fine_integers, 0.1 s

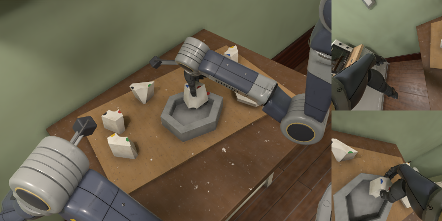R 422 -362 105, 0 1 -100, 23 -97 -1, 38, tips 15 20 124, 24 73 125, 6 73 125, -10 42 56, -22 41 51. L 523 174 265, 0 0 -100, -100 0 0, 96, tips 15 12 123, 21 -106 124, 4 -106 125, -13 -107 122, -28 -104 102. Base. Camera 184 305 755, 33 -61 -72, -93 -33 -14
42226,-36215,10470,-31129,-3612,-40,3798,1524,2029,12408,2374,7319,12546,623,7336,12520,-1048,4250,5605,-2193,4131,5082,52286,17401,26526,22207,-22204,-29,9600,1502,1198,12309,2112,-10566,12424,401,-10619,12530,-1256,-10691,12154,-2817,-10436,10223,0,0,0

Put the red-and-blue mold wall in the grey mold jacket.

42288,-36440,9405,-31132,-3602,-58,2312,1614,3371,12117,2272,6572,12421,630,6626,12337,-1069,4272,5579,-2152,4131,5077,52273,17419,26532,22210,-22208,-14,9600,1501,1198,12309,2113,-10566,12424,401,-10619,12530,-1257,-10691,12154,-2817,-10436,10223,-17,14,2
